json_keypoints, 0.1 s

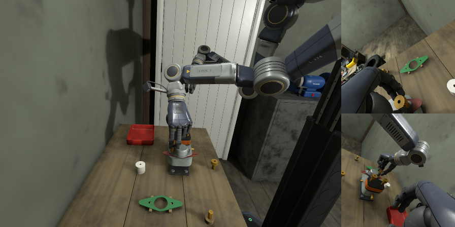R 395 -259 222, 16 27 -95, 48 82 31, 29, tips 15 25 124, 24 69 125, 6 68 125, -10 41 66, -21 39 60. L 490 34 115, 0 0 -100, 12 -99 0, 17, tips 14 -31 124, 23 -64 125, 6 -64 125, -10 -43 56, -22 -42 51. Base. Camera 534 518 430, -6 -92 -39, -100 4 6
{"right": {"points": [376.7, -290.9, 336.3, 383.9, -279.0, 214.7, 407.1, -239.0, 229.7], "thumb": [15.1, 25.0, 124.4], "index": [23.6, 68.8, 125.3], "middle": [6.0, 68.4, 125.4], "ring": [-10.1, 40.7, 66.3], "little": [-20.8, 38.8, 59.6]}, "left": {"points": [489.4, 33.9, 235.4, 492.2, 15.3, 115.5, 487.6, 52.4, 115.4], "thumb": [13.7, -31.3, 123.8], "index": [23.4, -63.6, 125.2], "middle": [5.8, -63.9, 124.8], "ring": [-10.0, -43.2, 55.7], "little": [-22.0, -42.2, 50.6]}, "base": [0.0, 0.0, 0.000]}

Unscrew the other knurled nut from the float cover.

{"right": {"points": [376.4, -290.3, 336.6, 383.6, -278.7, 214.9, 407.0, -238.3, 230.0], "thumb": [15.1, 24.7, 124.4], "index": [24.1, 68.8, 125.4], "middle": [5.9, 68.6, 125.5], "ring": [-10.2, 40.0, 66.2], "little": [-21.2, 38.8, 59.5]}, "left": {"points": [489.6, 34.0, 235.2, 494.4, 23.6, 115.2, 485.5, 44.8, 115.2], "thumb": [15.2, -35.3, 122.8], "index": [23.4, -62.1, 124.7], "middle": [5.8, -61.9, 124.3], "ring": [-10.3, -42.6, 56.0], "little": [-21.7, -42.2, 50.5]}, "base": [-0.1, -0.2, 0.000]}
